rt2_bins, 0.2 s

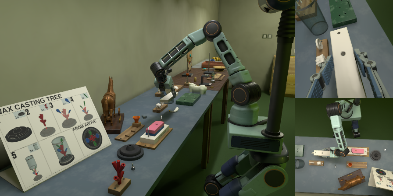R 464 -263 148, -10 -72 -69, -99 13 1, 52. Base. Camera 157 1229 554, 28 -92 -27, -96 -29 -1

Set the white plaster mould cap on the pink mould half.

0 128 128 128 128 128 128 180 128 152 128
